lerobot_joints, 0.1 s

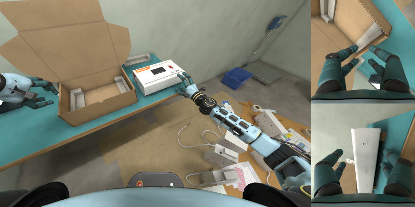R joints 29 47 -48 100 -41 -10 -87, 630 -149 67, 88 47 -5, -4 -2 -100, 89, tips 19 -53 131, 19 53 131, -19 53 132, -19 -52 132. L joints 95 107 -73 128 91 -80 2, 401 421 189, 50 0 -87, -81 34 -47, 24, tips 19 20 131, 19 -20 131, -19 -20 131, -19 20 131. Torso joints 549. Base. Head 0 51. Camera 127 1 484, 62 0 -78, 0 -100 0
{"right_j1.pos": 28.7, "right_j2.pos": 47.3, "right_j3.pos": -47.8, "right_j4.pos": 99.6, "right_j5.pos": -40.5, "right_j6.pos": -10.1, "right_j7.pos": -86.8, "right_grip.pos": 80, "right_thumb_x.pos": 18.6, "right_thumb_y.pos": -52.8, "right_thumb_z.pos": 131.1, "right_index_x.pos": 18.6, "right_index_y.pos": 52.8, "right_index_z.pos": 131.3, "right_middle_x.pos": -18.6, "right_middle_y.pos": 52.5, "right_middle_z.pos": 131.5, "right_ring_x.pos": -18.6, "right_ring_y.pos": -52.5, "right_ring_z.pos": 131.6, "left_j1.pos": 95.3, "left_j2.pos": 107.3, "left_j3.pos": -73.4, "left_j4.pos": 128.3, "left_j5.pos": 91.0, "left_j6.pos": -80.0, "left_j7.pos": 2.0, "left_grip.pos": 21, "left_thumb_x.pos": 18.8, "left_thumb_y.pos": 20.2, "left_thumb_z.pos": 131.2, "left_index_x.pos": 18.6, "left_index_y.pos": -19.8, "left_index_z.pos": 131.3, "left_middle_x.pos": -18.6, "left_middle_y.pos": -20.2, "left_middle_z.pos": 130.9, "left_ring_x.pos": -18.6, "left_ring_y.pos": 20.0, "left_ring_z.pos": 131.0, "t1.pos": 549.2, "forward.pos": 0.0, "left.pos": 0.0, "turn_left.pos": 0.0, "pan.pos": 0.2, "tilt.pos": 51.3}

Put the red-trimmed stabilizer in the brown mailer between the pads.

{"right_j1.pos": 33.4, "right_j2.pos": 44.2, "right_j3.pos": -52.2, "right_j4.pos": 96.7, "right_j5.pos": -39.3, "right_j6.pos": -9.0, "right_j7.pos": -87.9, "right_grip.pos": 80, "right_thumb_x.pos": 18.6, "right_thumb_y.pos": -53.0, "right_thumb_z.pos": 131.1, "right_index_x.pos": 18.6, "right_index_y.pos": 52.9, "right_index_z.pos": 131.4, "right_middle_x.pos": -18.6, "right_middle_y.pos": 52.9, "right_middle_z.pos": 131.5, "right_ring_x.pos": -18.6, "right_ring_y.pos": -52.8, "right_ring_z.pos": 131.5, "left_j1.pos": 95.3, "left_j2.pos": 107.3, "left_j3.pos": -73.5, "left_j4.pos": 128.2, "left_j5.pos": 91.1, "left_j6.pos": -79.9, "left_j7.pos": 1.9, "left_grip.pos": 22, "left_thumb_x.pos": 18.8, "left_thumb_y.pos": 20.4, "left_thumb_z.pos": 131.2, "left_index_x.pos": 18.6, "left_index_y.pos": -20.0, "left_index_z.pos": 131.4, "left_middle_x.pos": -18.6, "left_middle_y.pos": -20.4, "left_middle_z.pos": 130.9, "left_ring_x.pos": -18.6, "left_ring_y.pos": 19.3, "left_ring_z.pos": 130.9, "t1.pos": 549.2, "forward.pos": 0.0, "left.pos": 0.7, "turn_left.pos": -2.0, "pan.pos": 0.2, "tilt.pos": 51.3}
